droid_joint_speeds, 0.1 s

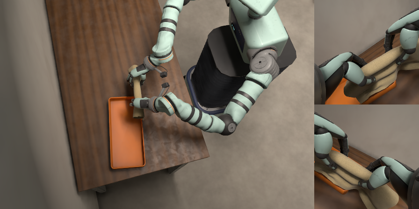R joints 123 15 -90 57 -131 68 -104, 682 161 120, 14 32 -94, 99 -14 10, 15, tips 12 23 105, 18 50 105, 3 51 106. L joints 69 56 -18 86 91 -85 52, 692 242 120, 5 -36 -93, -99 12 -10, 16, tips 13 -21 105, 18 -49 105, 3 -49 106. Torso joints 109. Base. Camera 812 644 1234, -17 -31 -93, -97 24 9

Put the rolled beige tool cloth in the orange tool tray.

[0.00, -0.28, 0.04, -0.48, 0.12, -0.05, -0.22, 0.99, 0.000, 0.000, 0.000, 0.000, 0.000, 0.000, 0.000, 0.000, 0.000, 0.04, 0.01, 0.04, -0.19, 0.07, 0.01, -0.19, 0.86, 0.000, 0.000, 0.000, 0.000, 0.000, 0.000, 0.000, 0.000, 0.000, 0.000, 0.000, 0.000, 0.00]
